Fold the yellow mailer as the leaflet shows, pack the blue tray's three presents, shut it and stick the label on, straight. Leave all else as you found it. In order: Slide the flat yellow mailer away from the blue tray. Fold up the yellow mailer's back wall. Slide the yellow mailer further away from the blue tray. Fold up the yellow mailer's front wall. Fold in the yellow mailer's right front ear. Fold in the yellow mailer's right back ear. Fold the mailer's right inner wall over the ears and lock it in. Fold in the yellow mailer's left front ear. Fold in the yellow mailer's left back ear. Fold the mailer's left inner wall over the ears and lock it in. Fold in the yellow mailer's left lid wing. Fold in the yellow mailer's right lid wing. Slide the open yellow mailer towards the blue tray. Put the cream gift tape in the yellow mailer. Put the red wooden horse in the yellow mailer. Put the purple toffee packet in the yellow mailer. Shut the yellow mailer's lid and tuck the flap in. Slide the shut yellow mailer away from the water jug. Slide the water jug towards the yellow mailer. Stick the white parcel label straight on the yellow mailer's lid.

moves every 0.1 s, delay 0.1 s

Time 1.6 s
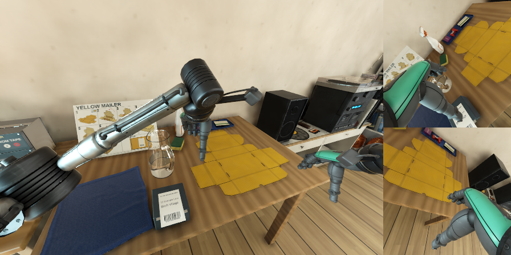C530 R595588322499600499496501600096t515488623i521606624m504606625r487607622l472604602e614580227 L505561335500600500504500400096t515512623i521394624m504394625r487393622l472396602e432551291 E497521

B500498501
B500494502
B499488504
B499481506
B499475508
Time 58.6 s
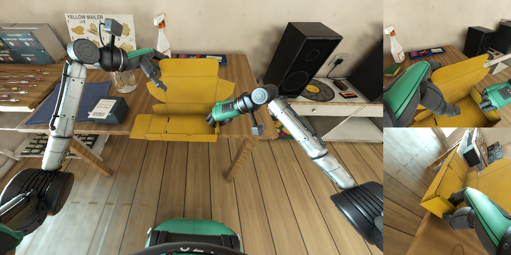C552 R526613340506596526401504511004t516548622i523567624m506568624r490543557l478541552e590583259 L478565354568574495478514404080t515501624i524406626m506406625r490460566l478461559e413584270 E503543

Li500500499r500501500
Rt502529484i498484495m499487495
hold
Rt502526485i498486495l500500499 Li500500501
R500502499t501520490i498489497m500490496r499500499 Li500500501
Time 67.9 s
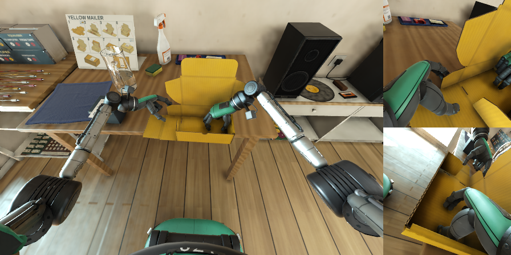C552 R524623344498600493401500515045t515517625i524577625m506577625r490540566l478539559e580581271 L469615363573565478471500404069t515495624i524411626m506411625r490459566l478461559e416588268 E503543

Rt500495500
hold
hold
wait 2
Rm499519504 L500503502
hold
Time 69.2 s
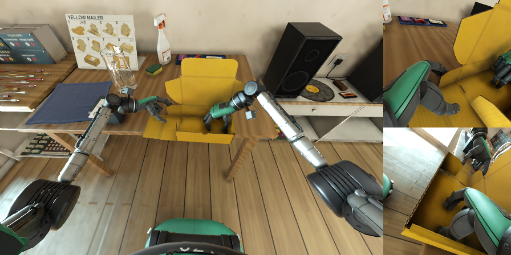C552 R524623344498600493401499514046t515516624i524577625m506576625r490540566l478539559e580581270 L470615358574564479472500404069t515495624i524411626m506411625r490459566l478461559e416589265 E503543

Rm499520504 L523496473496494507500i500502500
L526496483494494510500i500503500
L523495492493495513500i500504500
Rt501499500 L521495499493496516500
L521496503494497517500i501502500
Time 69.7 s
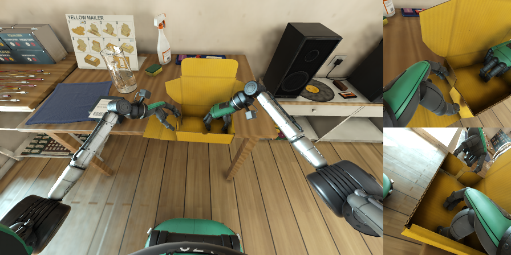C552 R524623344498600493401500514046t515515624i524577625m506576625r490540566l478539559e580581271 L480613348564575481484488402069t515495624i523412625m506411625r490459566l478461559e412592256 E503543

L521497505496498517500
L521497508498499517500
Rm499521504 L520498512501500518500
Rt501500500 L518499514503501517500i501499500
L511499511503502510500
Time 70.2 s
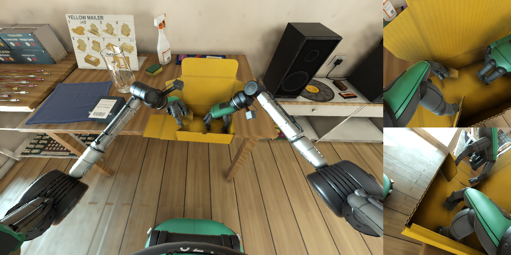C552 R525623344499600493401500515046t515516624i524577625m505576625r490540566l478539559e580581271 L489611351538590480492481402067t514495624i524414625m505412625r490459566l478461559e419588269 E503543

L504499504501501503500i501498500m501499500
Rm501517503 L491500494497499493500
Rt499499500m501516503 L480498489494498486500i500498500
Rm502516503 L467491496489500485500i500498500
Rm502515503 L459483505487502488500
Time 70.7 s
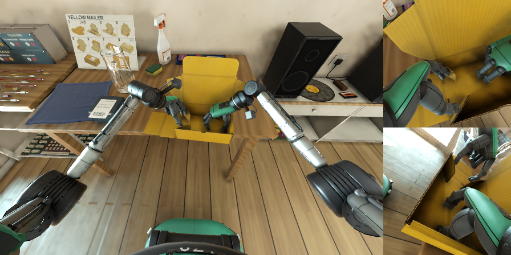C552 R524623344498600494401499515047t516517624i524577625m505580625r490540566l478539559e580581271 L486610349544587477491479403067t515494624i524412625m506411625r490459566l478461559e418588269 E503543

L454483505493501488500
Rm502514503 L452490496502497488500i499500500
Rm502513504 L453497488509495488500
Rt499499500 L455502484513494489500
Rm502512504 L457512479515493492500
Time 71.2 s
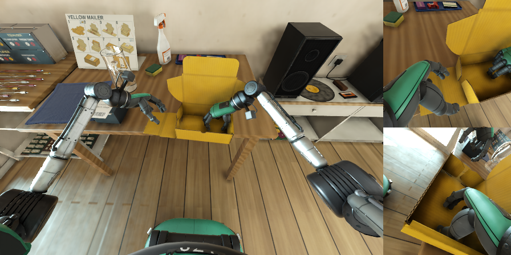C552 R524623345498600494401499515047t515517624i524577625m506580625r490540566l478539559e580581270 L463603347562575478489481402069t515495624i523411625m506411625r490459566l478461559e406587259 E503543

L459521474517493494500e490510431
Rm502511504 L460527471518494496500e500509430
Rt499499500 L460530471518494496500
L461532472517494496500
Rm501510503 L464537474515494497500
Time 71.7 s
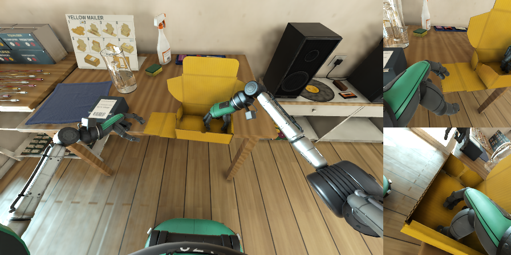C552 R524623345498600494401498515047t515517625i524577625m506579626r490540566l478539559e580581270 L442614334570571509500513401069t515495624i523411625m506411625r490459566l478461559e402591225 E503543

L477547484510496498500
Rm501509503 L495553494
Rm502509503 L522538499
Rm502508503 L540516498
L533501498
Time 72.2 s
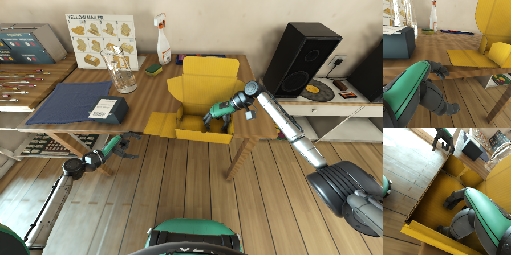C552 R524623344498600494401499515047t515516625i524577625m506579626r490540566l478539559e580581270 L440634328572567521505525403069t515495624i523411625m506411625r490459566l478461559e413595213 E503543

hold
Rm501507503
hold
Rt500499499 L500501501
Rm501506503
hold
Rm501506503 L501500500
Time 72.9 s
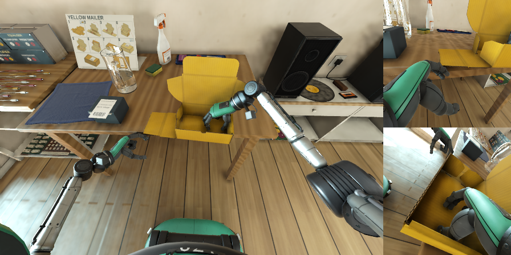C552 R524623345497600494401498515046t515517624i524577625m506579625r490540566l478539559e580581270 L445634328571567521505524403069t515495624i523411625m506411625r490459566l478461559e415596212 E503543

Rt500499500
Rm501506503
Rt500499501
hold
R503512496497499498500m501505503
R503512497498499500500
hold
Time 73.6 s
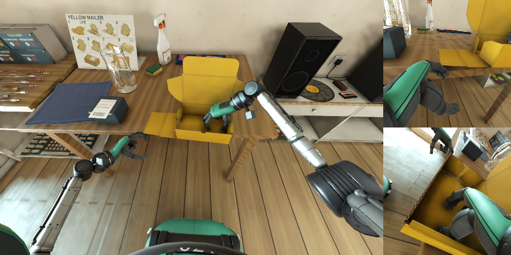C552 R524623344497600494401498515046t515517624i524577625m506579626r490540566l478539559e580581270 L446634327571567520505524403069t515495624i523411625m506411625r490459566l478461559e415596212 E503543

Rm502504502
hold
R502513497497500500500m502503502
hold
Rt500499500m501503502
R503513497498499499500 Le509504500
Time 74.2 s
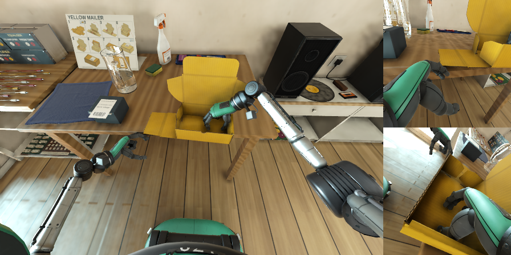C552 R524623345496600493401497515047t515516624i524577625m507578626r490540566l478539559e580581270 L446634327571567521505524403069t515495624i523411625m506411625r490459566l478461559e415596212 E503543

L500501502e524509501
Rm500502501 Le534512503
L501500502e538512505
Le538510507
Rt501499500 L500500502500500501500e538508509
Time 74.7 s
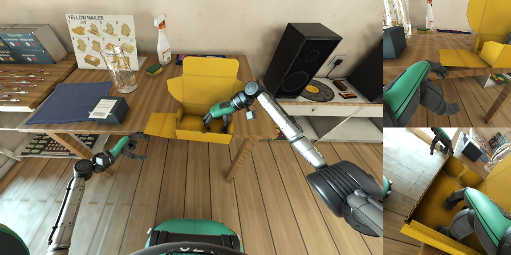C552 R524623344497600493401498514047t514516624i524577625m507579626r490540566l478539559e580581271 L446634327571567521505524403069t515495624i523411625m506411625r490459566l478461559e427600213 E503543

Rm500501501 Le534506510
hold
Rm500500501
R503512497
Rt502500501
